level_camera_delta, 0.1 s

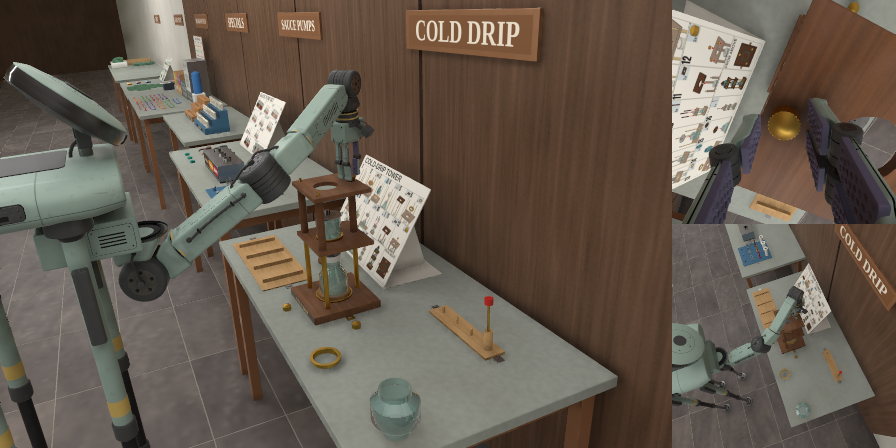R 11 455 1514, 1 100 6, -68 5 -73, 36. Base. Camera 854, -3 38 93, 100 7 0

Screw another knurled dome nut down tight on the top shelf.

R503481486506494499500 B500500500
